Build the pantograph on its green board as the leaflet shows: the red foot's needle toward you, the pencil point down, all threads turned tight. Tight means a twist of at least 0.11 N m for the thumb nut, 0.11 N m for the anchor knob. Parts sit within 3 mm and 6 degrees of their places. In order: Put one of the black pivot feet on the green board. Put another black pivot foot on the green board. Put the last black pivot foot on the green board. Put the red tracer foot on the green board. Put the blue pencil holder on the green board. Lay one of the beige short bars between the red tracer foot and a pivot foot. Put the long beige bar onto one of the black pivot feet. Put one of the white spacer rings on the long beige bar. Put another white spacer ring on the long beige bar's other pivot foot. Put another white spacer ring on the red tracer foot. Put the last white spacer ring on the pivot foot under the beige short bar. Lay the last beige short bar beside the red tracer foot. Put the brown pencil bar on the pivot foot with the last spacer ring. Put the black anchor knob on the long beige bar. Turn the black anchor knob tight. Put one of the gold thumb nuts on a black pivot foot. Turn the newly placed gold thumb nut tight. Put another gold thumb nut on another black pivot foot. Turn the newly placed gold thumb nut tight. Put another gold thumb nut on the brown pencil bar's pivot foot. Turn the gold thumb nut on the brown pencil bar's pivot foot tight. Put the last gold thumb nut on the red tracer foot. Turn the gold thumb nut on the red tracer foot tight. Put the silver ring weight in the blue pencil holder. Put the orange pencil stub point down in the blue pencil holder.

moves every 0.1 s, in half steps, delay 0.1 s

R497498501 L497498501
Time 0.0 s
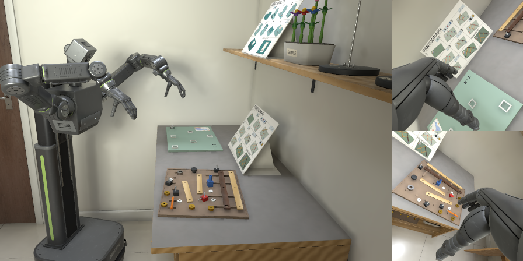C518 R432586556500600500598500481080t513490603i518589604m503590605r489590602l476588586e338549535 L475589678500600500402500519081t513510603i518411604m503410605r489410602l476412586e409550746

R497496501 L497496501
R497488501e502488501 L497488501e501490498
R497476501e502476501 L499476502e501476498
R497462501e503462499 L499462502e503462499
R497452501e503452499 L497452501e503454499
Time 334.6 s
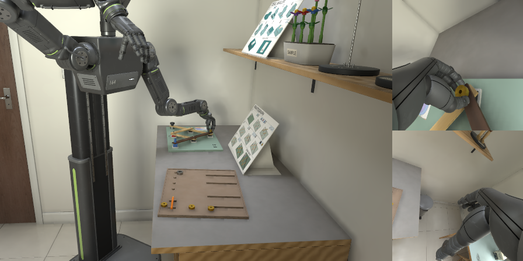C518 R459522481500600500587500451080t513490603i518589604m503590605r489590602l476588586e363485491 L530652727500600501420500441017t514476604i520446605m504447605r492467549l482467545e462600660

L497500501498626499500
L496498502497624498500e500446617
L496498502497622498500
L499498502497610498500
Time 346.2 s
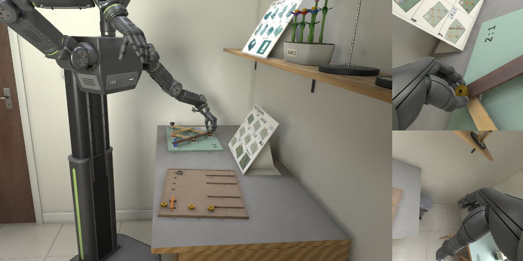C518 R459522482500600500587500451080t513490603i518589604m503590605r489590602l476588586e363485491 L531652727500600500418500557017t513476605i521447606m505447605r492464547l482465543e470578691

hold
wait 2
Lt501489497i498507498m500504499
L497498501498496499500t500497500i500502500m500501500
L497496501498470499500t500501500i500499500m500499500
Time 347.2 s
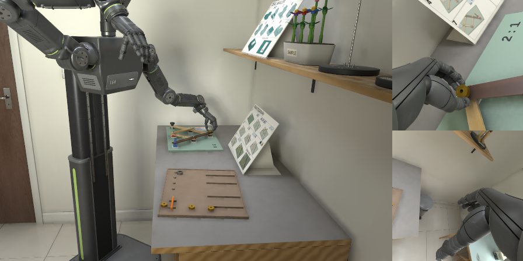C518 R459522482500600500587500451080t513490603i518589604m503590605r489590602l476588586e363485491 L530652728499600500402499522022t513479605i521444606m505445606r492464547l482465543e461588685

L498498499501376498500t500504499i499494499r500503503l500501504e490558387
L501498498501374498500m500496500r500501505
L501498498503374499500i499500500r500501503l500501502
L501498498503374499500r500500502l501501503
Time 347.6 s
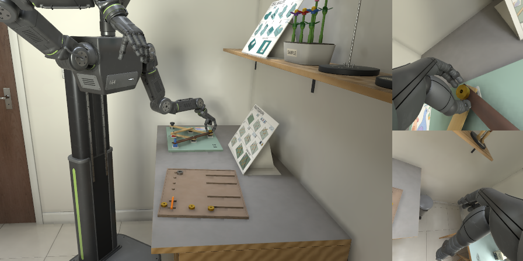C518 R459522481500600500587500451080t513490603i518589604m503590605r489590602l476588586e363485491 L530652727500600499420500440032t513483604i520438605m505438605r492466551l482466546e460600662

L500498500502374501500r500500502
L500498500502374501500l501501502
L500498500503374502500r500500502l500500502
L500496500503374502500
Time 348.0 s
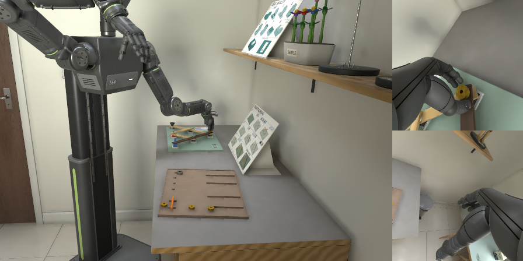C518 R459522481500600500587500451080t513490603i518589604m503590605r489590602l476588586e363485491 L530652727501600499475499403032t513483604i520439605m505438605r492466553l482467549e473597650

L499496502503376502500r500500502
L499498502501384503500
L499500502501398503500
L499498502501432503500
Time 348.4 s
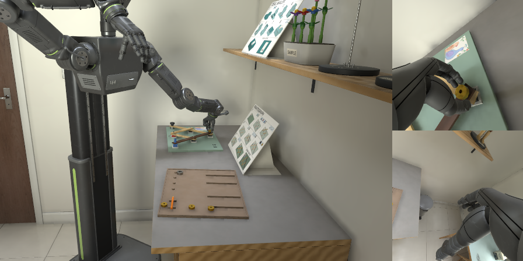C518 R459522481500600500587500451080t513490603i518589604m503590605r489590602l476588586e363485491 L530652727500600500547499412032t513483604i520439605m505438605r492466555l482467550e489586653

L499496502500466500500
hold
L498496499500498500500
hold
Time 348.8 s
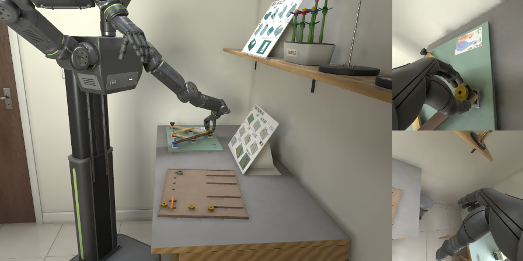C518 R459522482500600500587500451080t513490603i518589604m503590605r489590602l476588586e363485491 L531652727500600500565500424032t513483604i520439605m505438605r492466555l482467550e493579663

hold
Lt500498501i500503500m500503500
Lt500496501i500505500m500505500
Lt500496500i500505500m500505500
Lt500494500i500506500m500505500
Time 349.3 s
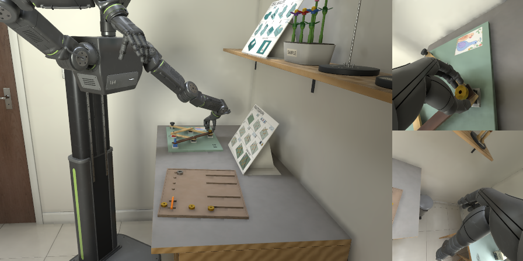C518 R459522482500600500587500451080t513490603i518589604m503590605r489590602l476588586e363485491 L531652727500600500565500424028t513482605i520441605m505441605r492466555l482467550e493579663

L497498498500502500500t500494500i500506500m500505500
Li500506500m500505500
Lt500499499i500502499m500501499
L497498501500506500500t500493497i499503498m500503498r500500499l500500499
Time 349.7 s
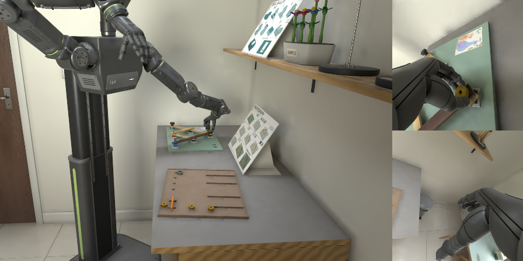C518 R459522482500600500587500451080t513490603i518589604m503590605r489590602l476588586e363485491 L530652727500600500565500424019t513478605i520447606m506445606r492466555l482467550e493580662

L497500501500528500500t501486496i499505498m499505498r500500497l500500498
L497500501500554500500t501484495i499507498m499507497l501500498
L497500501501580498500l501500498
L496498500501594498500t500486496r500500498l501500498
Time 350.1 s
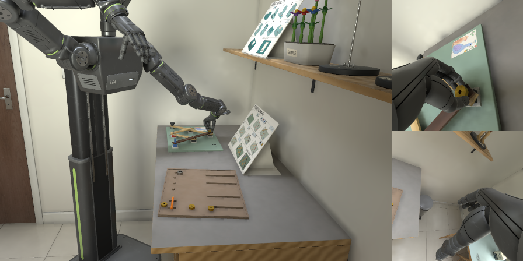C518 R459522482500600500587500451080t513490603i518589604m503590605r489590602l476588586e363485491 L531652727499600500553500415017t514476604i520447605m505446605r492466553l482467548e491583657

L496498500503602499500r500500498l500500498
L497498501503606499500i499508498r500500498l500500498
L497500501501608498500
L497500501500608500500t499487496r499500498l500500498
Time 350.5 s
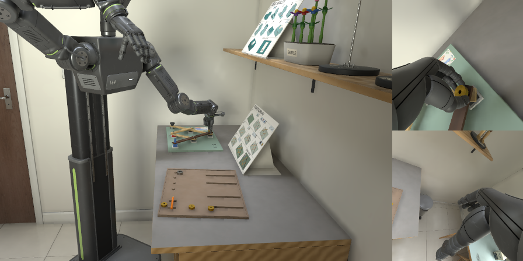C518 R459522481500600500587500451080t513490603i518589604m503590605r489590602l476588586e363485491 L530652727500600500495500400016t514476604i520447605m505446605r492466551l482467546e481593647

L497500501500608500500
L497500501498606499500
L497500501499600497500r500499499l500499499
L497500501497588498500
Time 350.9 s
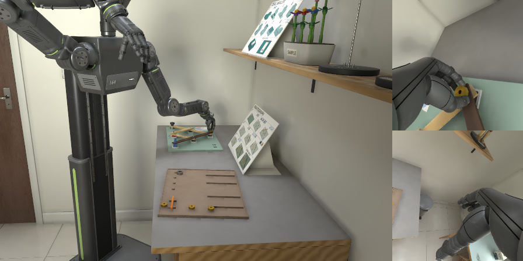C518 R459522481500600500587500451080t513490603i518589604m503590605r489590602l476588586e363485491 L530652727499600501429500429016t514476604i521448605m505446605r491467549l482467544e464600658

L497500501498560499500
hold
Lt498486496r500499499l500499499
hold
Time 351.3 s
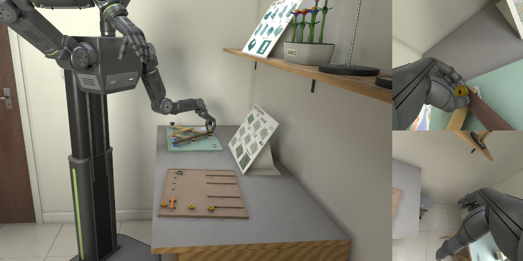C518 R459522482500600500587500451080t513490603i518589604m503590605r489590602l476588586e363485491 L530652727499600501410500456016t514476604i521448605m505446605r492466548l482466544e459599665

L497500501498500499500
hold
hold
hold
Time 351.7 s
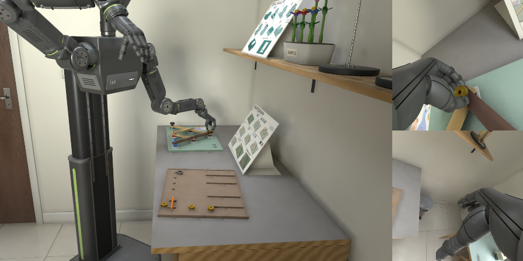C518 R459522481500600500587500451080t513490603i518589604m503590605r489590602l476588586e363485491 L530652727500600500410500457016t513476604i521448605m505446605r492465547l482465543e459599665

Lt500483495i498509497m501508497r500499500
Lt501476491i497512495m500512495
Lt501475490i497513495
L499500502500504500500t501475490m499513495
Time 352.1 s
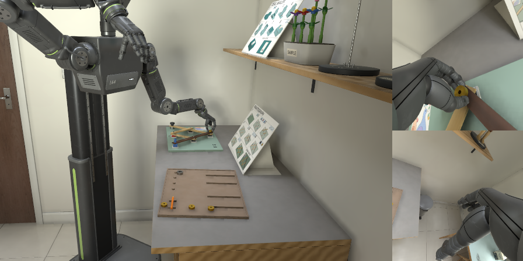C518 R459522481500600500587500451080t513490603i518589604m503590605r489590602l476588586e363485491 L530652727500600500410500457016t513475604i520448605m505446605r492464547l482465543e459599665

L499500502500512500500i498513495
L499500502500524500500
L497500501500530500500
L496500502500534500500
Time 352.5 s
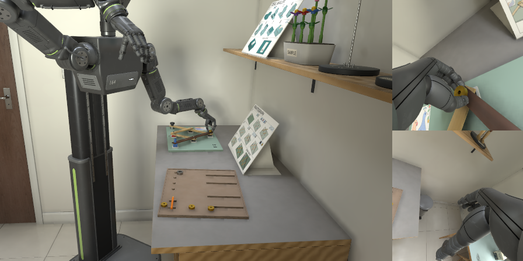C518 R459522481500600500587500451080t513490603i518589604m503590605r489590602l476588586e363485491 L530652727500600500407500463015t513475604i519448605m505446605r492464547l482465543e458598667

L497500501500534500500
L499500502500534500500
L499500502498534499500
L498500503498534499500
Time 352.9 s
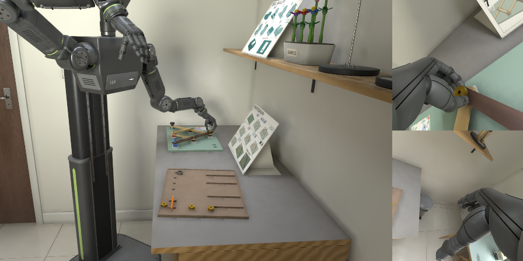C518 R459522481500600500587500451080t513490603i518589604m503590605r489590602l476588586e363485491 L530652727500600500401500485015t513475604i519448605m505446605r492464547l482465543e457596674

L497500501498534499500
L499500502500534500500
L499500502500534500500
L499500502500534500500
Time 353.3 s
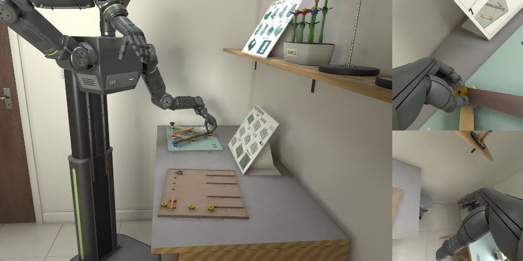C518 R459522481500600500587500451080t513490603i518589604m503590605r489590602l476588586e363485491 L530652727500600500400500504015t513475604i519448605m505446605r492464547l482465543e458593678

L497500501500534500500
L499500502500532500500
L497500501500532500500
L499498502498534499500
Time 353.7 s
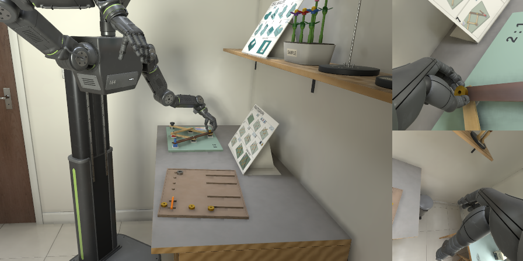C518 R459522481500600500587500451080t513490603i518589604m503590605r489590602l476588586e363485491 L530652727500600500404500527015t515475604i519448605m504447605r492464547l482465543e462588684

L497498501498534499500t497474489
L499498502500534500500
L499500502500534500500
L499500502500532500500
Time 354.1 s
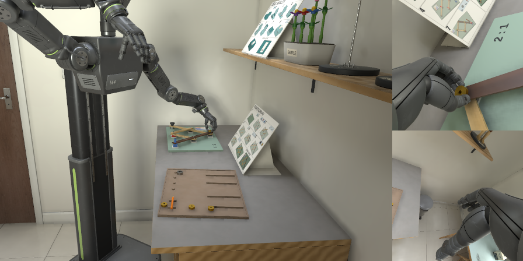C518 R459522482500600500587500451080t513490603i518589604m503590605r489590602l476588586e363485491 L530652727500600500410500544015t516475604i519448605m504448605r492464547l482465543e465584688

L497498501500522500500t495475490i499514495
L497498501500512500500
L498500499
Lt493475490
